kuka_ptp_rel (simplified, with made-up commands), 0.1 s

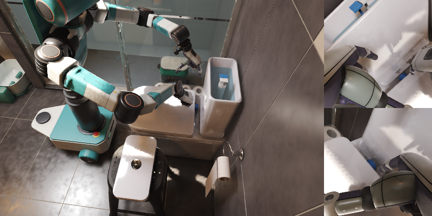R joints 84 20 -100 79 51 -47 59, 622 24 516, -17 6 -98, 93 33 -14, 66, tips 87 -15 94, 21 104 119, 5 29 74, -8 26 67, -18 28 68. L joints 74 38 -60 97 51 -77 43, 643 121 675, -15 -6 -99, -98 16 14, 75, tips 51 20 113, 29 -110 115, 5 -29 74, -8 -26 69, -19 -29 66. Torso joints 167. Camera 594 -781 1508, -7 60 -79, 99 12 1

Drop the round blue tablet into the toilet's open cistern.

R: PTP_REL {A1 -0.65, A2 -1.39, A3 0.27, A4 -4.05, A5 2.66, A6 1.21, A7 -3.02}
R: GRIP(66.6)
R: SET_little({little_x -0.1, little_y 0.1, little_z -1.0})
L: PTP_REL {A1 -1.67, A2 -0.29, A3 -0.21, A4 -2.56, A5 0.57, A6 2.62, A7 -2.48}
L: GRIP(74.7)
